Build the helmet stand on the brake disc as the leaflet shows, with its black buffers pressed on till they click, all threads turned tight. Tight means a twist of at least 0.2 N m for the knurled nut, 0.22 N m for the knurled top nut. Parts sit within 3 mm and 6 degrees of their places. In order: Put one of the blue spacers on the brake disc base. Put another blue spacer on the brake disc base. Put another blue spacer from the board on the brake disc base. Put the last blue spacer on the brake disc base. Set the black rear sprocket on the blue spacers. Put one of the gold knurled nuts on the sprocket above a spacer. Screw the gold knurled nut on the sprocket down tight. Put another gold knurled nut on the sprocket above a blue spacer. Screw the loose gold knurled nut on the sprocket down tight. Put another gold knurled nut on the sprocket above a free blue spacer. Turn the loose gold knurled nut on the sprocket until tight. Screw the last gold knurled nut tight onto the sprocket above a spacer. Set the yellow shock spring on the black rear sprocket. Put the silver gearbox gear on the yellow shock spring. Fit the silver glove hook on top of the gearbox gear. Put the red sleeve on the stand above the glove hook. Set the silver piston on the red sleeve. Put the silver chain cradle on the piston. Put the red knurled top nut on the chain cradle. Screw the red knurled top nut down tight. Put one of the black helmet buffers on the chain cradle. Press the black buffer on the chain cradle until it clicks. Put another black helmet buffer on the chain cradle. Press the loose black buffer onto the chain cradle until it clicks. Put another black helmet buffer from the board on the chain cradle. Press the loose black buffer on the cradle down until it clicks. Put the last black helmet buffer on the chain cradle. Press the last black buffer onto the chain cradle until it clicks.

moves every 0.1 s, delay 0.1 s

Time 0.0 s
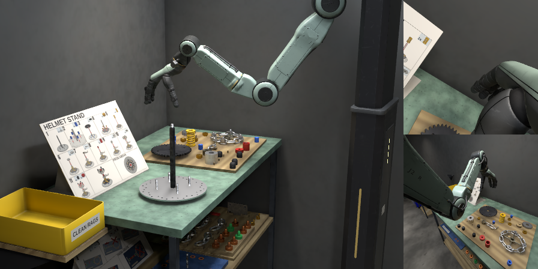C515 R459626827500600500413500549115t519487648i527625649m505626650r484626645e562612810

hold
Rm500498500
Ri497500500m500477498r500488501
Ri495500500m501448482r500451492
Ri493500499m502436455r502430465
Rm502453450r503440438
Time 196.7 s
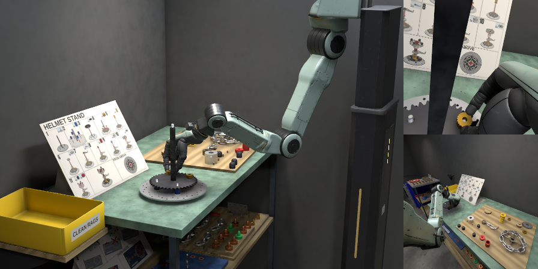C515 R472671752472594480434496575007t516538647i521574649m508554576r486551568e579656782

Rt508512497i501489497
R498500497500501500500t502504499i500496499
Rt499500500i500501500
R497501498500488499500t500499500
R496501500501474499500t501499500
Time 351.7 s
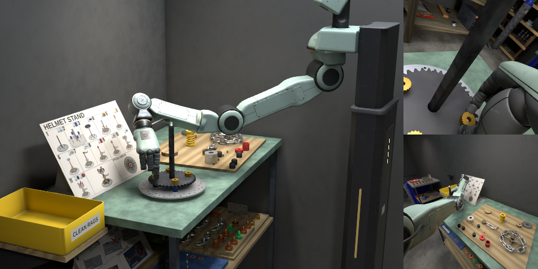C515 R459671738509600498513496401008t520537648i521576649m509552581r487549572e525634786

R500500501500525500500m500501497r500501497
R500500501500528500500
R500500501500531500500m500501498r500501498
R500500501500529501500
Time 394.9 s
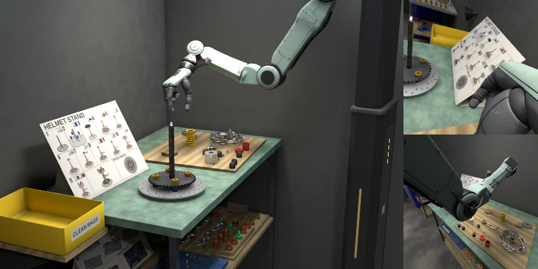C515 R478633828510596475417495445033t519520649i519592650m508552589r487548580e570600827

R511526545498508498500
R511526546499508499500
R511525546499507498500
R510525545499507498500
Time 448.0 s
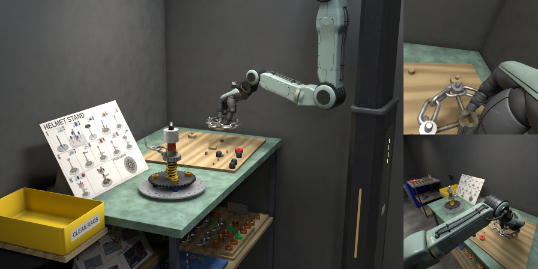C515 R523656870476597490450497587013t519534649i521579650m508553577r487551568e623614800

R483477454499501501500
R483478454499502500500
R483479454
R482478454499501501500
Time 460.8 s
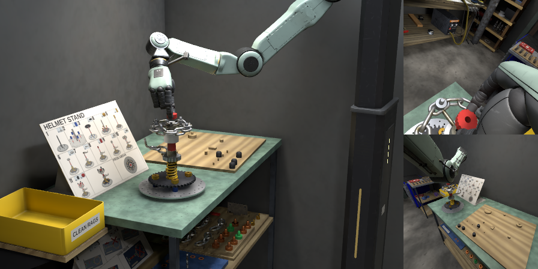C515 R473617741518598496493497400017t520531649i520579650m508554576r487551568e543580790

Rt502518495i502483495
R499504500t503522494i503480494
R498508500i504479494
R498510500t503522494
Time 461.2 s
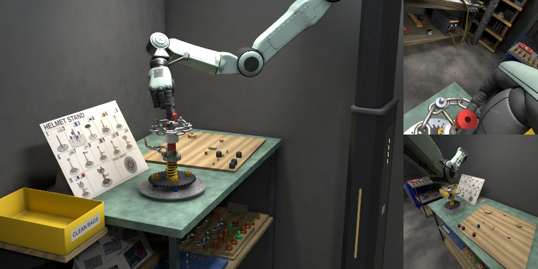C515 R473617741518598495492497400017t520531649i520579650m508554576r487551568e543580790

R499510501
R499507501500510500500i502479493
R499503501500524500500t503521495i502480494
R500501502500532501500
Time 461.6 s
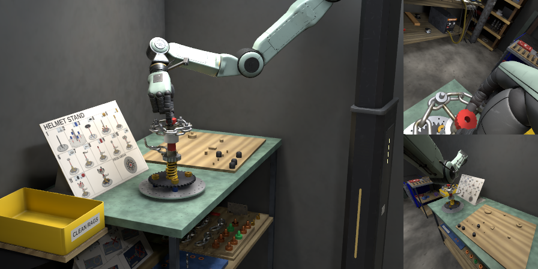C515 R472621741518598494486497401017t521531649i522579650m508554576r487551568e544582791

R501501502500536501500t501520494i502482494
R500501502500539500500t501520495i502482495
R500501502500539500500t501519495i502483495
R501501502500538500500t502520495i503482495
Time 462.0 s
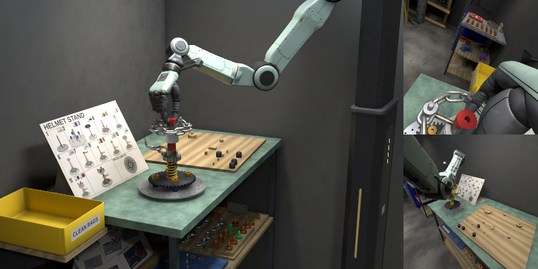C515 R472621742513598486439497421017t521530649i520579650m508554576r487551568e559595793

R501501502500537501500
R501501501500537501500
R501501501500537500500
R501501501500536500500
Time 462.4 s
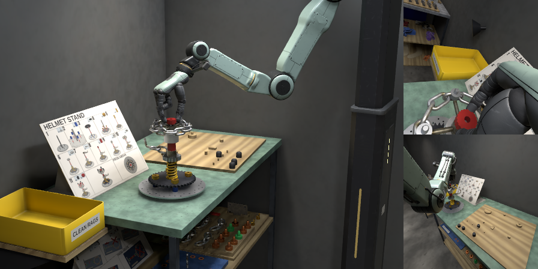C515 R473621742503598481406496467017t521530649i521579650m508554576r487551568e572603791

R501501501501536500500
R501501501501536500500
R501501501501537500500t502519495i502483495
R501501501501537500500
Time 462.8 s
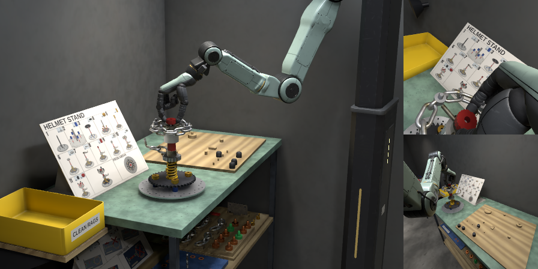C515 R473621743493598482402497521017t521530649i521578650m508554576r487551568e577604785

R500501500501538500500
R501501500501539499500
R501501500501531500500t502522494
R500501501501515500500
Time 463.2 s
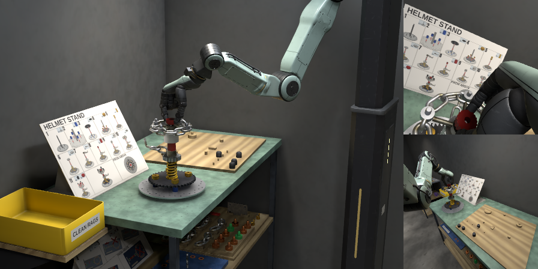C515 R473621743484598488429497570017t521530649i520578650m508554576r487551568e573599775

hold
Ri503482494
hold
R499501501500501499500t501511498i501491498
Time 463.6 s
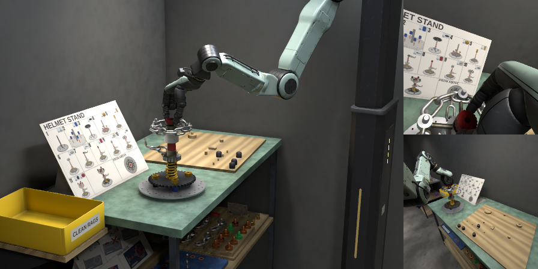C515 R474621742482598491439496579017t520530649i521578650m508554576r487551568e572598772

R500501499500503499500t500501500i500501500
R500501499501494499500t500499500
R499501500501477498500i500501500
R499500501501465498500t500499500
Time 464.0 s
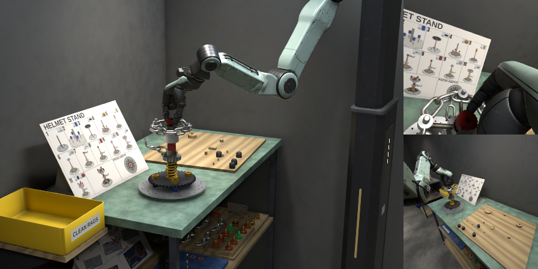C515 R473621742483598491437497578020t520529649i520580650m508554576r487551568e572597772

R499500502501461499500i500500499
R499500501501461500500t500497500i500502500
R499500500500462500500t500498500
R498499499500463500500
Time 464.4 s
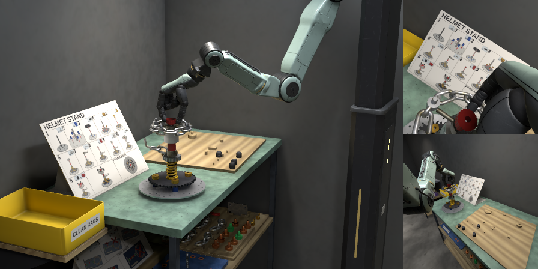C515 R473622743492599486406497534022t520527649i520581649m508554576r487551568e576603782

R498500500501464500500
R498499500501464501500t500501500i500502500m500499504r500499503
R499499500500464501500i499502500m500498508r500499506
R499499500500464500500m500498509r500499506
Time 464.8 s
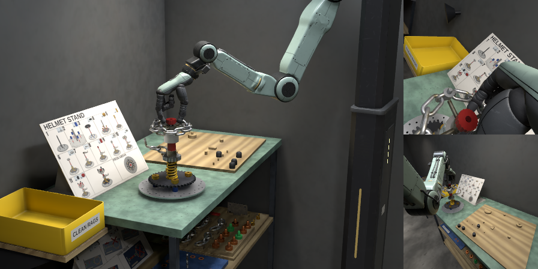C515 R473622742500599486402497479024t520526649i520583650m508554577r487551568e574603788

R499500499500464500500m500499508r500499507
R499499499500463501500i500501500m500500503r500499506
R499500499500462501500m500500503r500499505
R499499499501461501500m499500503
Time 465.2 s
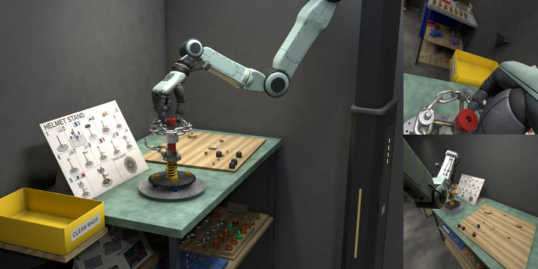C515 R473622742506599489427497431023t520527649i520585650m508552587r487549577e565599792

R500499499501461501500
R500499499500461500500m500501502
R500499499500462500500
R500498499500464501500t500502500
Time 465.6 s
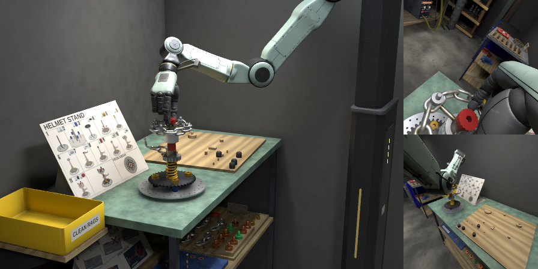C515 R473622742509599495478497402023t520527649i520586650m508552589r487549580e551588791

R500499500499474501500t499505500i500496500
R500499500499488500500t499505500
R501499501500507500500t499505500i500495500
R501499501501524500500t500502500i500499500
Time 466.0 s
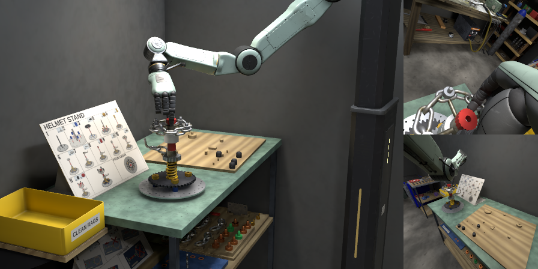C515 R473622742509600498516496401019t520530649i520583650m508552590r487549580e541578789

R501500501500534500500t501511497i501491498m500500498r500500498
R501500501500537500500t503519495i503481495m500499496r500500496
R501500501500538500500t503523493i503478493
R501500500500539500500m500500496r500500496
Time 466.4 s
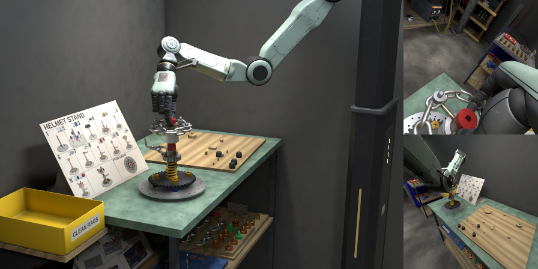C515 R473621742508600495472497404015t519532648i520581650m508552588r487549578e553590792

R501500500500539500500t503523493i504477493m500500496r500500497
R501499500500538501500m500500496r500500497
R501499500500537501500m500500496r500501497
R501500500500537501500
